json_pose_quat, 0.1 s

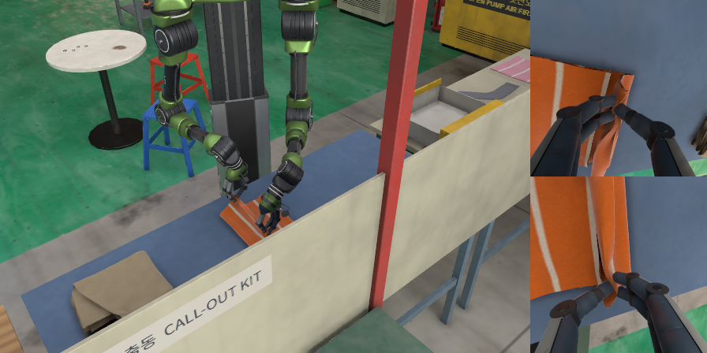R 266 -89 101, 14 -21 -97, 39 -89 25, 0, tips 0 -14 144, 12 1 146, -12 2 145. L 475 2 100, 7 -22 -97, 50 -83 22, 0, tips 0 2 144, 12 -10 145, -12 -12 145. Base. Camera 1834 -191 1367, -79 12 -60, 18 98 -4
{"right": {"position": [0.266, -0.089, 0.101], "rotation": [0.119, 0.970, 0.208, 0.049], "gripper": 0.000, "thumb": [0.000, -0.014, 0.144], "index": [0.012, 0.001, 0.146], "middle": [-0.012, 0.002, 0.145]}, "left": {"position": [0.475, 0.002, 0.100], "rotation": [0.115, 0.958, 0.264, 0.006], "gripper": 0.000, "thumb": [0.000, 0.002, 0.144], "index": [0.012, -0.010, 0.145], "middle": [-0.012, -0.012, 0.145]}, "base": [0.000, 0.000, 0.000]}

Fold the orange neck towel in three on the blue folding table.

{"right": {"position": [0.250, -0.057, 0.098], "rotation": [0.139, 0.967, 0.208, 0.054], "thumb": [0.000, 0.018, 0.125], "index": [0.012, -0.024, 0.130], "middle": [-0.012, -0.021, 0.132]}, "left": {"position": [0.460, 0.033, 0.097], "rotation": [0.136, 0.955, 0.263, 0.011], "thumb": [0.000, -0.026, 0.124], "index": [0.012, 0.014, 0.133], "middle": [-0.012, 0.010, 0.134]}}
